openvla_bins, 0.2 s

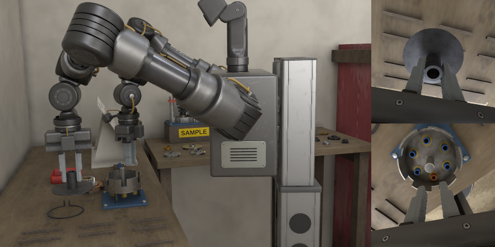R -174 117 1354, 3 98 17, 27 -17 95, 22. L -292 135 1097, 3 98 17, 98 -6 19, 25. Base. Camera 1293, -3 -99 -17

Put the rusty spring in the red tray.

130 129 127 128 134 129 51 128 128 128 128 128 128 0 128 128 128
